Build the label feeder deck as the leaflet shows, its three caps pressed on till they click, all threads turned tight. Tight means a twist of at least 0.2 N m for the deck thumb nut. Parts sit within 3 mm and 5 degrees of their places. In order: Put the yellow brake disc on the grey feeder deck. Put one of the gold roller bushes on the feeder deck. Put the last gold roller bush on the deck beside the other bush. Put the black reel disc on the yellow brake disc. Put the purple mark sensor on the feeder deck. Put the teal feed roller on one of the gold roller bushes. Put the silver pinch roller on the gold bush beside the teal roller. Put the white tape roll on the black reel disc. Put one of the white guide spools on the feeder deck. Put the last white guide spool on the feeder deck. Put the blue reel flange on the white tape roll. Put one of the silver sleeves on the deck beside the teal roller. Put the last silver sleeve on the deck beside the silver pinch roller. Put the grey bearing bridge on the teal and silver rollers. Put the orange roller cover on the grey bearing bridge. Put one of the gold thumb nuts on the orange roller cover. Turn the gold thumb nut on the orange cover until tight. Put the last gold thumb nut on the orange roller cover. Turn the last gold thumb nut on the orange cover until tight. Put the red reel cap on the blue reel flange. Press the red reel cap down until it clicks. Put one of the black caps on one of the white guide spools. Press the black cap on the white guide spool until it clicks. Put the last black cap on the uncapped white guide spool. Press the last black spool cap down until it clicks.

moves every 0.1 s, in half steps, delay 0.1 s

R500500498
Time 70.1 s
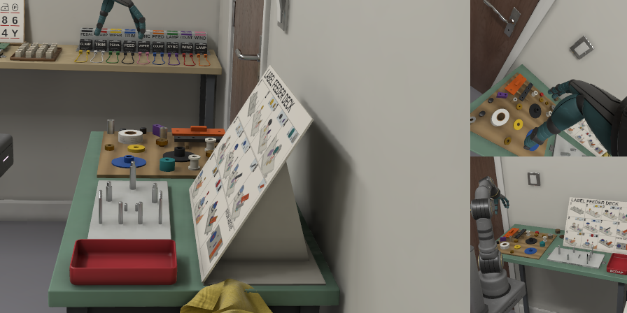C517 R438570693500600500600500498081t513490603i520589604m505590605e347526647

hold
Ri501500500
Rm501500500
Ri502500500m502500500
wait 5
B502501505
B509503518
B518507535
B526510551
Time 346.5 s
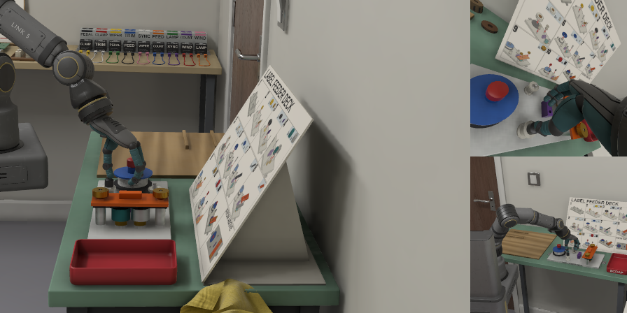C517 R454621592498600501587502451039t511514604i520565605m506564605e366539627

R475484511i500496500m500495500
R458488523t501504500i500496500m500495500e458482537
R460504523t500504500i500496500m500495500
R476520515t500504500i500496500m500495500
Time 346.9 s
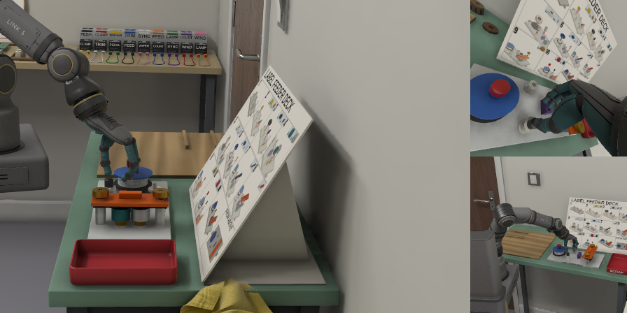C517 R452620593499600501587501451030t513517604i520560605m506559605e362537631

R495526505t500504500i500496500m500495500
R500524502t500504500i500496500m500495500
R502516500t500504500i500496500m500495500
R502508500t500504500i500496500m499500500
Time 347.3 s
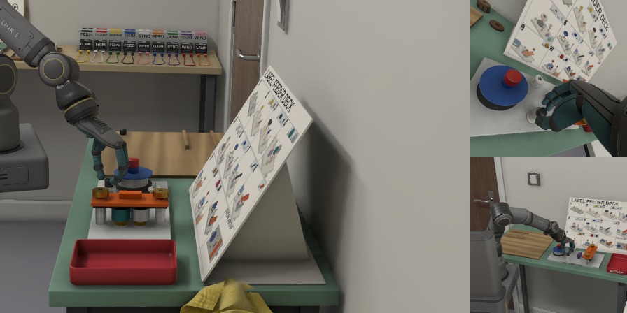C517 R447622595500600500587500451021t513521604i520556605m506553605e361536632

Rt500504500i500496500m500501500
Rt500504500i500496500
Rt500505500i500496500
Rt500501500i500501500m500499500
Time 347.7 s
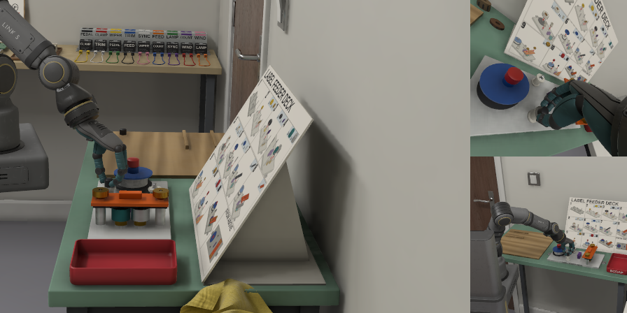C517 R447624595500600500587500451013t513526605i520550605m505552605e362536632

Rt500505498i499499499m500497499
Rt501509497i499497498m500495498
R502498500i499495499
Rt500507498i500497499m500497499
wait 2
R502498500t500503499i499499500m500498499
Rt501500500i499500500m500500499
Rt500499500i500501500m500501500
Rt500499500i500502500m500502500
Rt500498500i500502500m500503500
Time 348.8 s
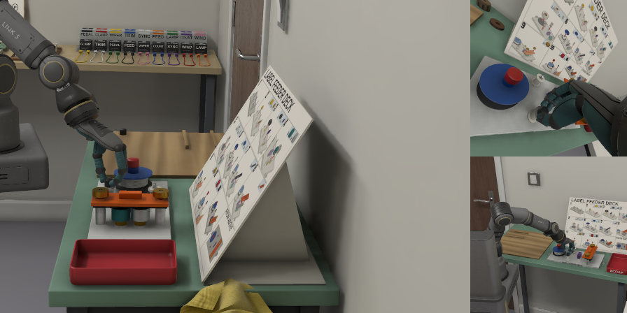C517 R447624595500600500587500451014t513526604i520551605m506552605e362536632

Rt500497500i500503500m500503500
Rt500492500i500509500m500508500
hold
hold
hold
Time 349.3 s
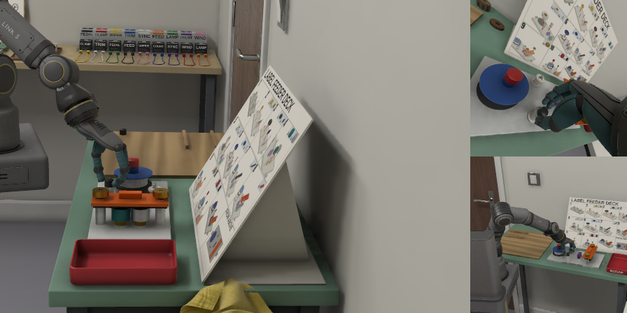C517 R447623595500600500587500451028t513519605i520559605m506559605e362536632

hold
hold
R502490500
R502474500
R500454500
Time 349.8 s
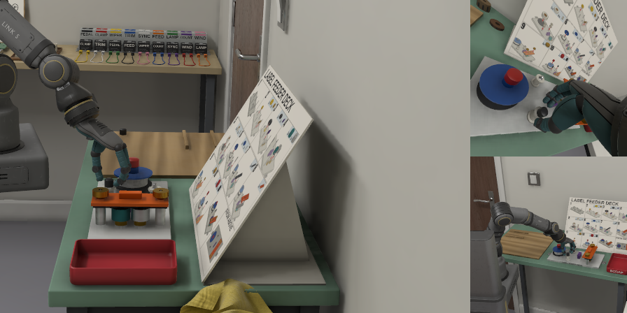C517 R447623595500600500587500451032t513517604i520561605m506561605e362536632

R502438500
R502434500
R502442500
R501458502
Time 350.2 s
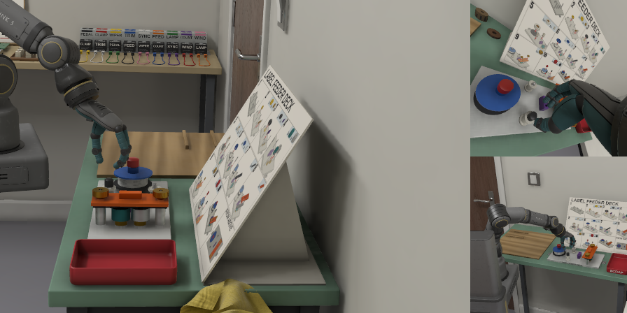C517 R447613595500600500587500451032t513517604i520561605m506561605e357536633

hold
hold
R502498500
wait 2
R503498503
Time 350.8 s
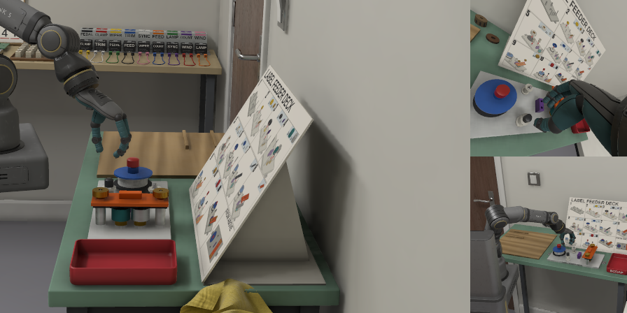C517 R447609595500600500587500451032t513517604i520561605m506561605e354536634

R511492513
R525482535e508494508
R544468564500500498500e515488516
R559458598501500496500e523482524
R572452632503500495500e531474536
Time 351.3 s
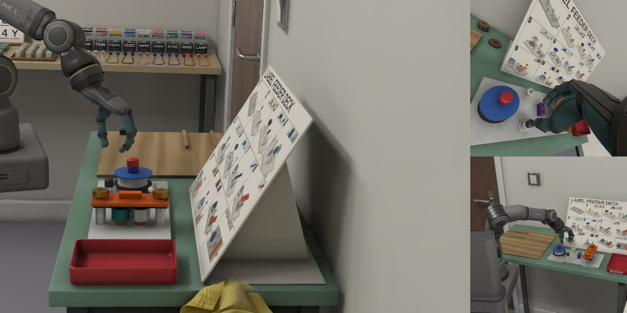C517 R450607600500600500587500451032t513517604i520561605m506561605e356536635

R574454665e538472548
R570462698e542472555
R556476723502498499500
R535496743502498500500
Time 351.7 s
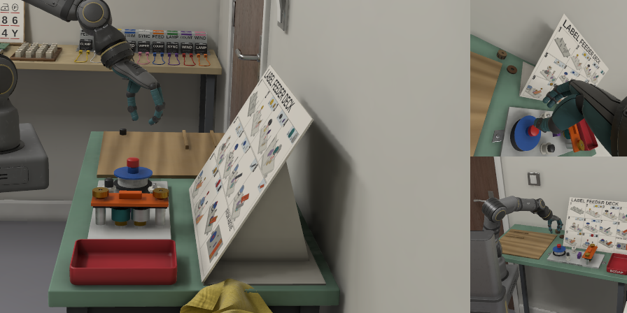C517 R461599621503600501587498450032t513517604i520561605m506561605e362531643

R510518751
R482538749501500502500
R456556736
R433568714501500504500
